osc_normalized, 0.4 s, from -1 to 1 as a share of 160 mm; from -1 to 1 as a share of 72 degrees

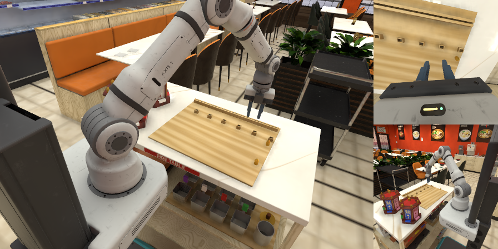R 602 -258 1024, 1 0 -100, 19 -98 1, 32. Base. Camera -255 -366 1528, 73 36 -58, 48 -88 6

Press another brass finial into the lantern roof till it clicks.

[-0.100, -0.454, -0.264, 0.000, 0.001, -0.009, 0.41, 0.000, 0.000, 0.000]
